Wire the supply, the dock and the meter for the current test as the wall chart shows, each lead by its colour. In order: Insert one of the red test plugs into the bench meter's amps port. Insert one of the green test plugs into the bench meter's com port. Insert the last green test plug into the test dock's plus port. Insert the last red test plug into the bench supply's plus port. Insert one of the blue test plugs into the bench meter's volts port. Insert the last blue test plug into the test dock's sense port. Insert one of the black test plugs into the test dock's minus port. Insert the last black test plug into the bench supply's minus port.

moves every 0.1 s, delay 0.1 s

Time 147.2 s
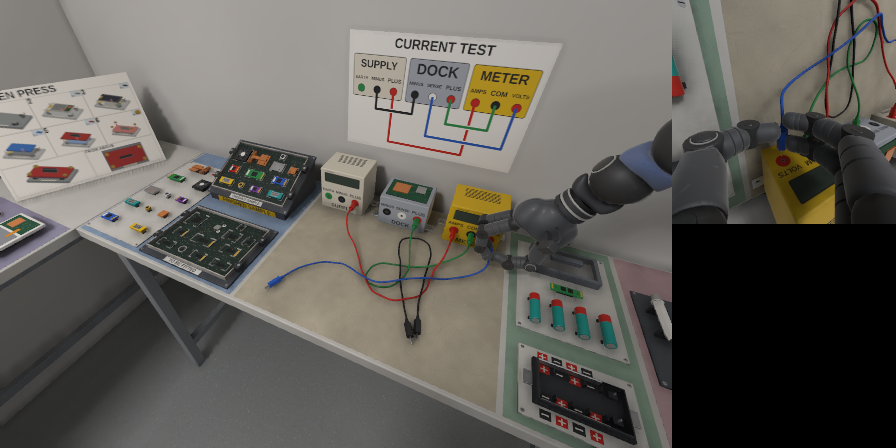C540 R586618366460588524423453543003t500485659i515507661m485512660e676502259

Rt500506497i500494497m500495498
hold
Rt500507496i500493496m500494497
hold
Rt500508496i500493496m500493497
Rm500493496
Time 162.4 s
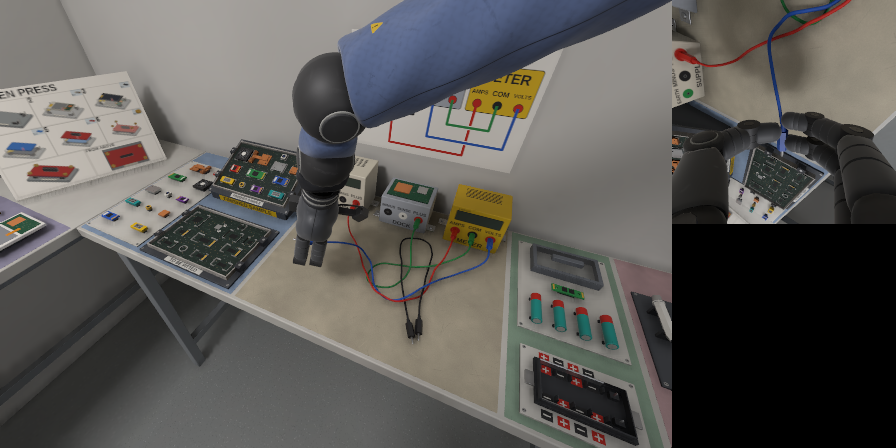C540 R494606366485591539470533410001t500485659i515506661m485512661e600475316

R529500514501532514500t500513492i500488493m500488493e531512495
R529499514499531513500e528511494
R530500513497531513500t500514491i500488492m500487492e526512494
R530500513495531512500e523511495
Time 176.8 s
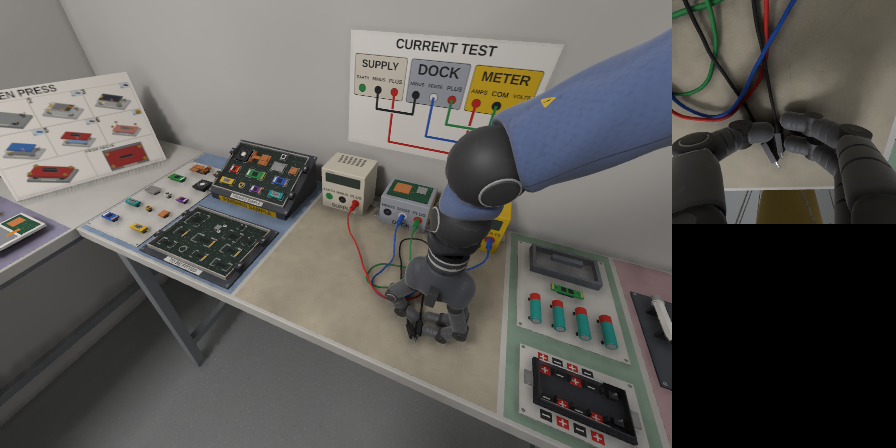C540 R545627330500600500586500449006t500479658i515504659m485510659e623470300

R499489499
R498487499t500504499i500498499m500496499
R498488499i500497499
R499492500t500505498m500495498
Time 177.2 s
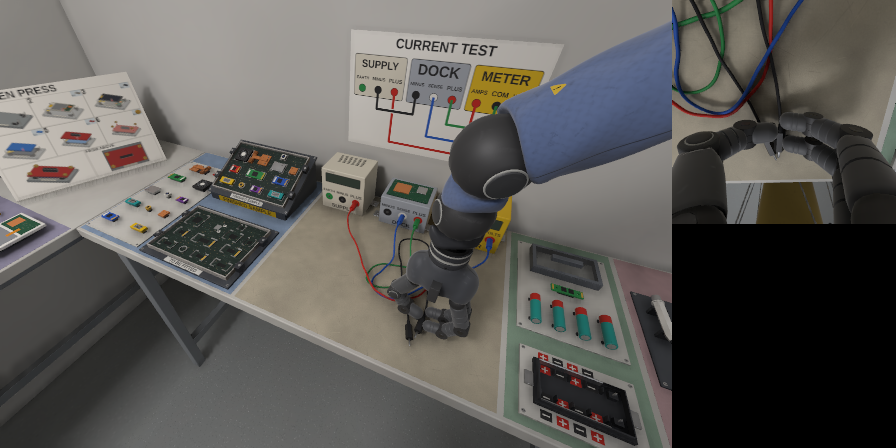C540 R545623330500600500586500449003t500482658i515504659m485509660e623467297

Rt500506498i500496499
Ri500496498m500494497
Rt500507497i500495498m500493497
Rt500508496i500495497
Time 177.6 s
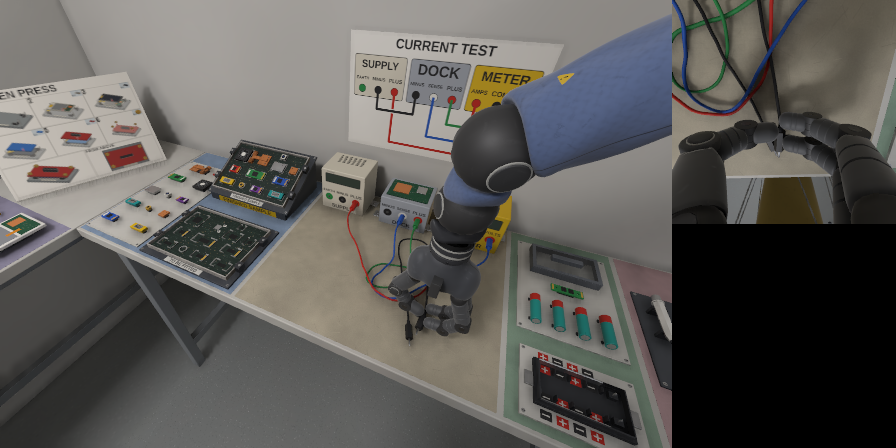C540 R545622330500600500586500449002t500482659i515503660m485509660e623467297

Ri500494497m500492497
Rt500509496
Rt500510495i500494496m500491495
Ri500493496m500490495
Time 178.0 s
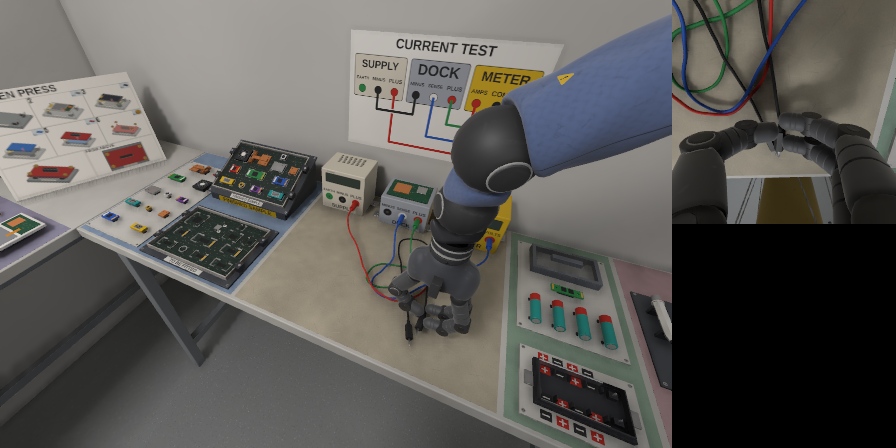C540 R545622330500600500586500449001t500482659i515503660m485509661e623467297

R498495500500501500500t500511494
R498490501500503500500m500489495
R497483506502509499500t500512493i500492495m500489494e498490491
R496477511504516499500m500488494e497487488
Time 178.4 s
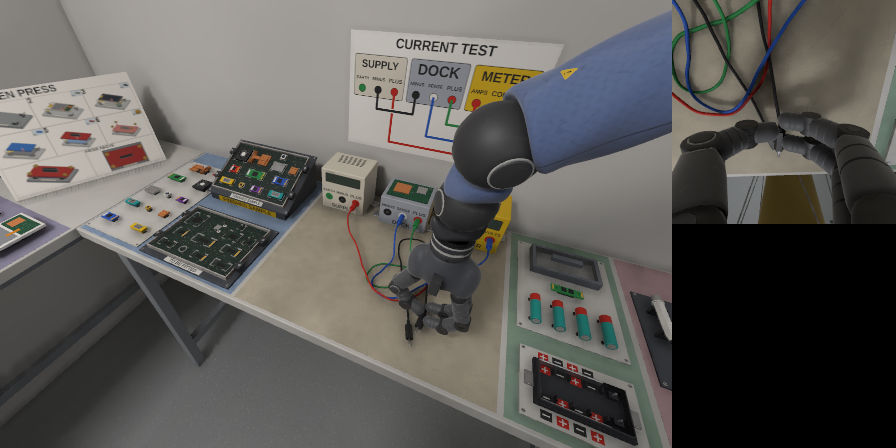C540 R545619330500600500584500446000t500483660i515502660m485508661e623464294

R494474517508525501500t500513493e502488486
R493475521514532504500t500514492i500491494m500488493e506490486
R493481523519534508500m500487493e510496488
R493488523522535511500t500515491e510502493
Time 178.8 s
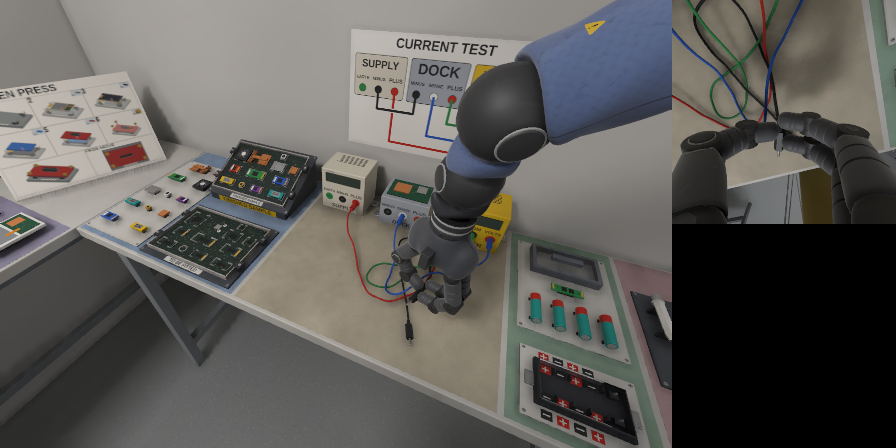C540 R542609339499599516556514418000t500483660i515502660m485508661e624459289

R493495523520535513500m500486492e508508501
R492498524515535515500i500490494e505512508
R491499526509534517500t500516490i500490493e504513511
R491500526504533517500e503513511
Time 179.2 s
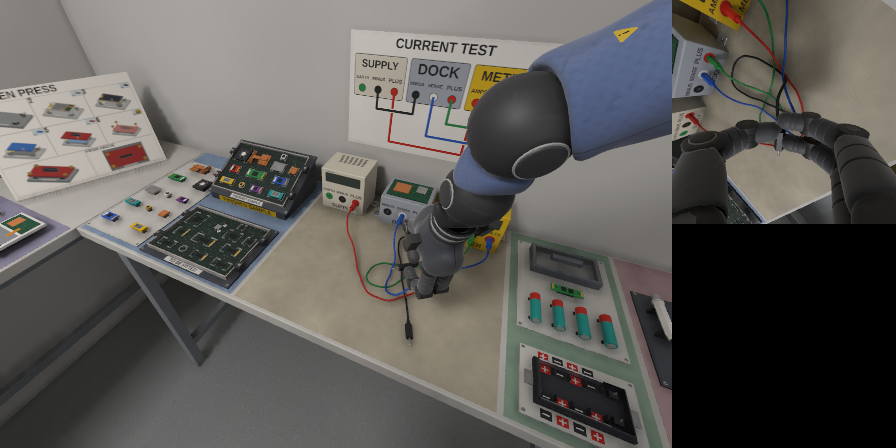C540 R540606349496591540510541409000t500483660i515502660m485508662e625461290

R492500525501533517500t500517490i500489493m500485491e502514512
R492499525500533517500e502514512
R493499526500532517500t500518488i500489492m500484490e502514512
R492500525499532517500e501514512
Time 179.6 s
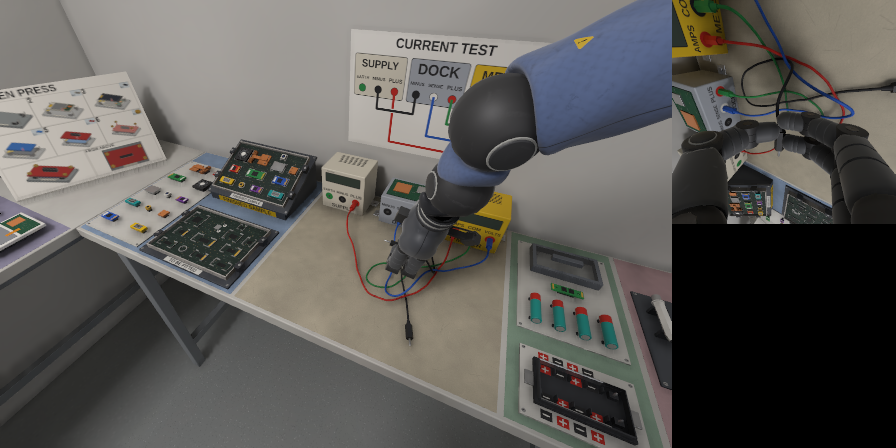C540 R536606362494589545449536422000t500483660i515501660m485508662e625468296

R492499525497533516500e498513513
R491499526495533515500t500519488i500488492m500482490e494513515
R490498527492534512500e487510518
R491499527487535509500t500520487i500487491m500482489e478510523
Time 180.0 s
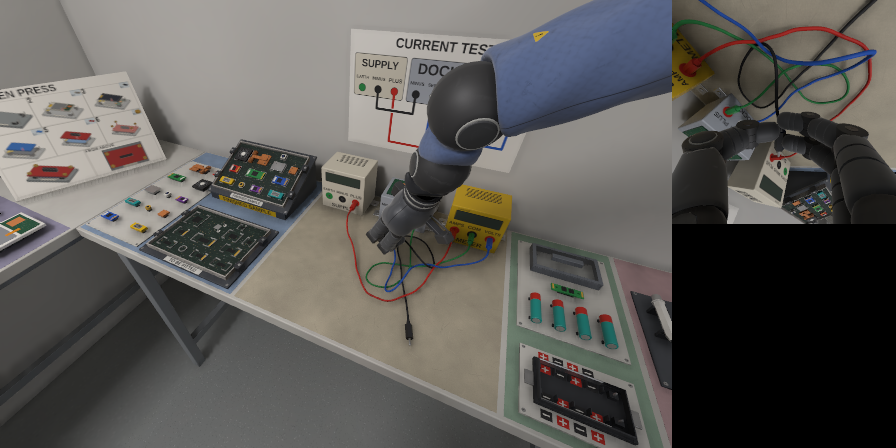C540 R533606373496591542411516457000t500484660i515501660m485508662e621472303

R490502527483536505500e465511530
R490506527481536501500t500521486m500481488e454515536
R490512526481535497500e446520540
R492516524483532494500t500521485i500487490m500480487
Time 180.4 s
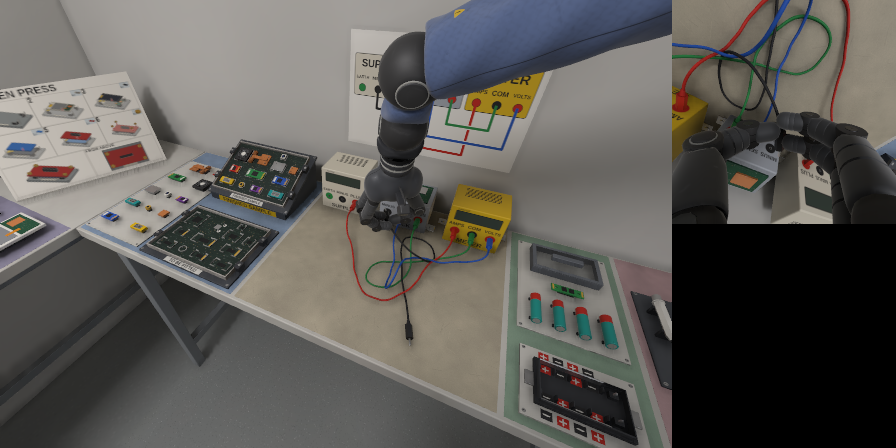C540 R530609384507598516400506507000t500484660i515501660m485509662e602478317

R493517519487525493500
R495515513491517493500t500522484i500486490m500479487
R498510507495509495500
R500506504498503498500t500523483i500486489m500478486
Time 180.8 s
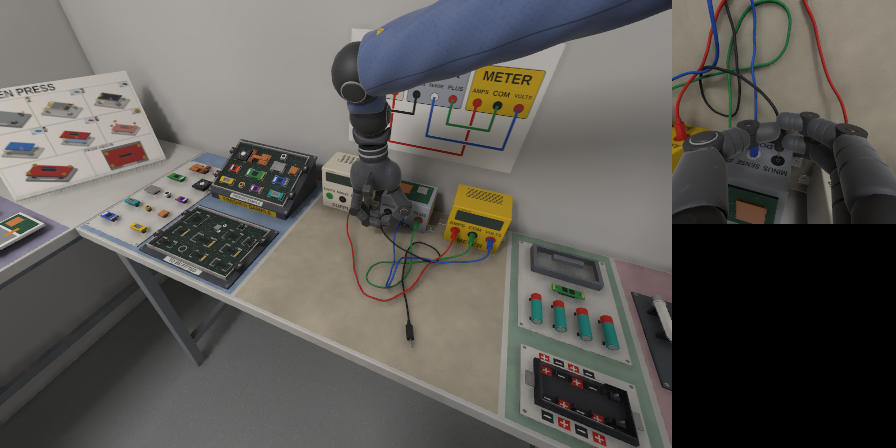C540 R528616391517598494409518538000t500484660i515500659m485509662e586487327

hold
hold
hold
hold
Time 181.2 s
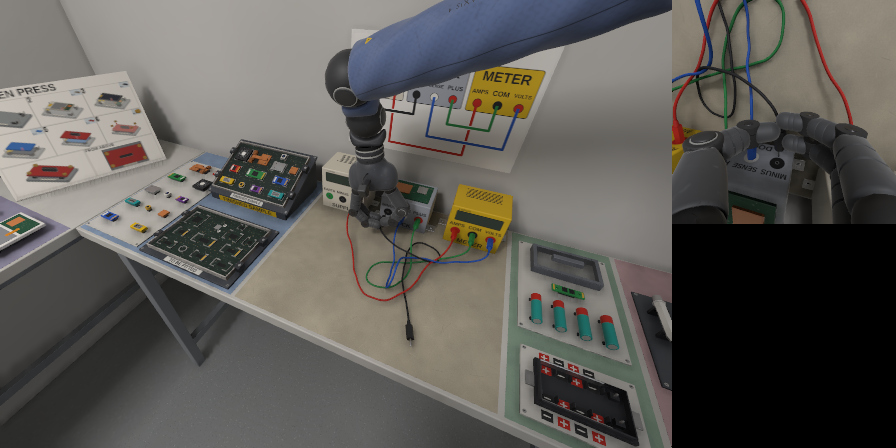C540 R529617392518598493410520539000t500484660i515500659m485508662e585487328

hold
hold
R501499502501499499500
R503499504
R502498504501498500500
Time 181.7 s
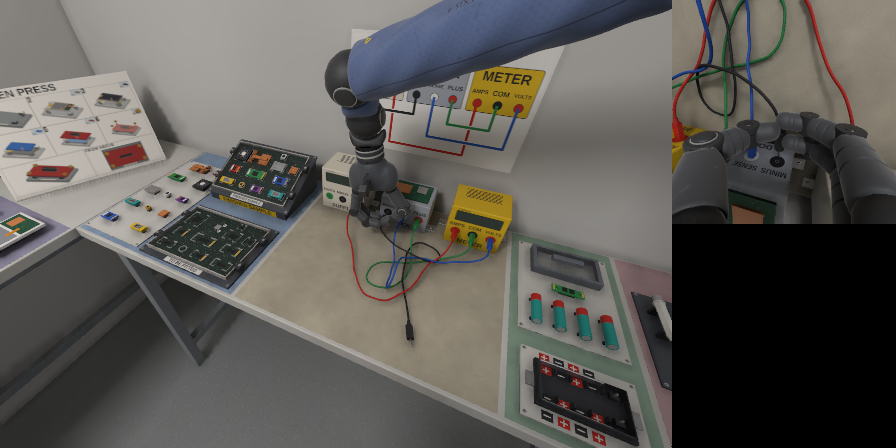C540 R529617393519598494410520538000t500484660i515500659m485509662e585487328

R502498503
R501500502
R501502502
R501503502
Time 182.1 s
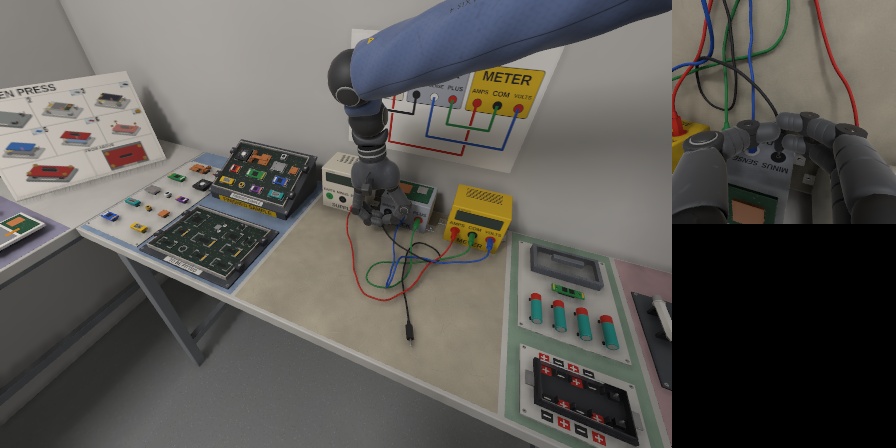C540 R531618395519598494409519537000t500484660i515500659m485508662e585488328

R501502502
R501500502
R501499502
R501499502
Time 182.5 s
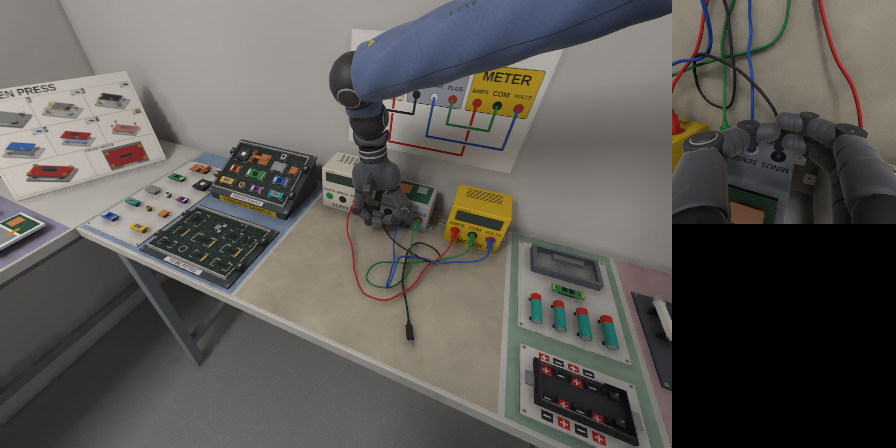C540 R531618396519598495409519537000t500484660i515500659m485508662e585488329

R500499503
R500499502
hold
hold
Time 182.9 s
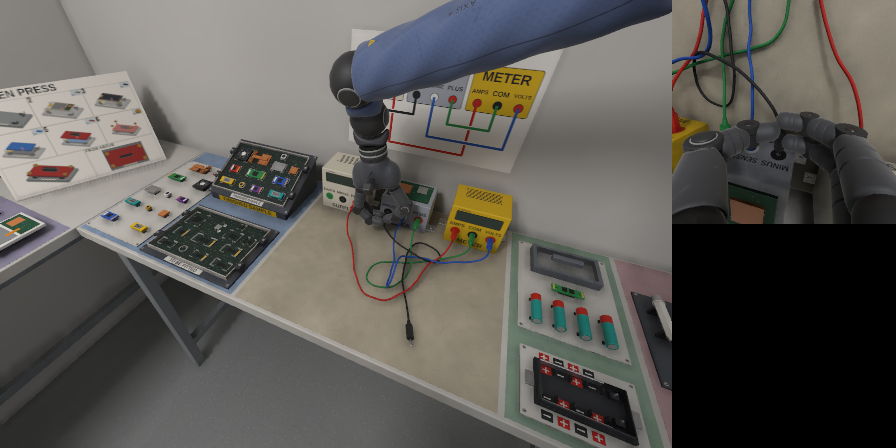C540 R531618396519598494409519537000t500484660i515500659m485508662e585488329

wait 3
R501499503
R502499505500500499500e494500501
R502499506
R502499507
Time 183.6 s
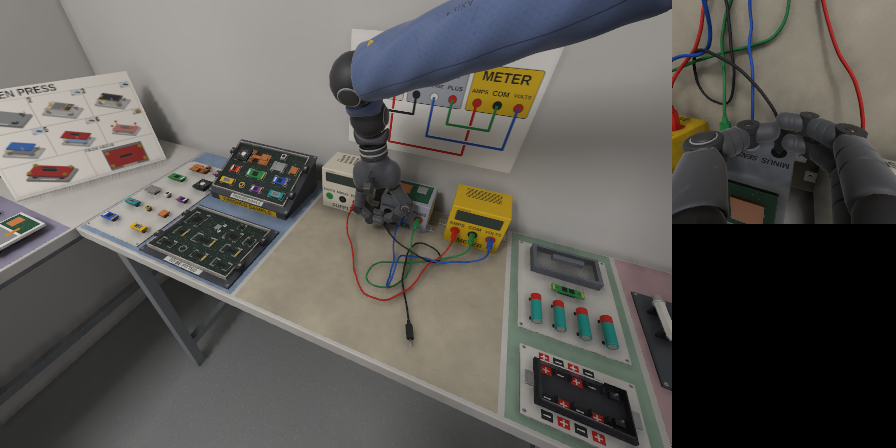C540 R532618397520598494409520537000t500484660i515500659m485508662e583488329

R503499509500501500500
R504499510
R503500508
R504500510501500500500
